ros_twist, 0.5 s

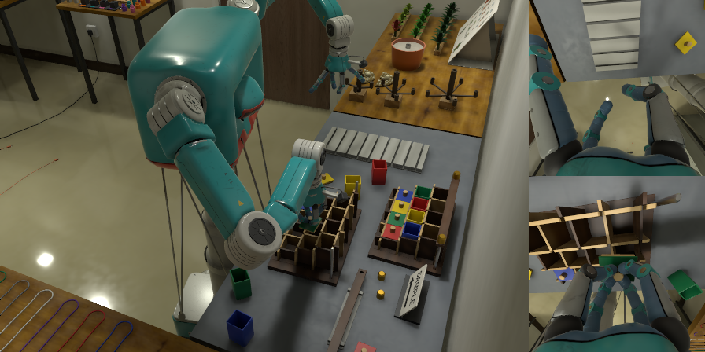R 312 -176 146, 2 3 -100, -88 -48 -3, 7, tips 0 -9 122, 12 0 123, 0 11 122, -8 0 122. L 325 385 229, -1 0 -100, 48 -88 0, 23, tips 0 18 123, 96 0 108, 0 -18 123, -92 0 112. Base. Camera 433 -1110 1045, -19 76 -62, 98 21 -5

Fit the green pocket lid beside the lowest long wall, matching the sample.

right_twist: {linear: {x: -0.091, y: 0.089, z: -0.078}, angular: {x: 0.04, y: -0.01, z: 0.26}}
right_gripper: {position: 0.000}
right_thumb: {thumb_x: 0.000, thumb_y: 0.000, thumb_z: 0.000}
right_index: {index_x: 0.000, index_y: 0.000, index_z: 0.000}
right_middle: {middle_x: 0.000, middle_y: 0.000, middle_z: 0.000}
right_ring: {ring_x: 0.000, ring_y: 0.000, ring_z: 0.000}
left_twist: {linear: {x: 0.000, y: 0.000, z: 0.000}, angular: {x: 0.00, y: 0.00, z: 0.00}}
left_gripper: {position: 0.023}
left_thumb: {thumb_x: 0.000, thumb_y: 0.000, thumb_z: 0.000}
left_index: {index_x: 0.000, index_y: 0.000, index_z: 0.000}
left_middle: {middle_x: 0.000, middle_y: 0.000, middle_z: 0.000}
left_ring: {ring_x: 0.000, ring_y: 0.000, ring_z: 0.000}
cmd_vel: {linear: {x: 0.000, y: 0.000}, angular: {z: 0.000}}
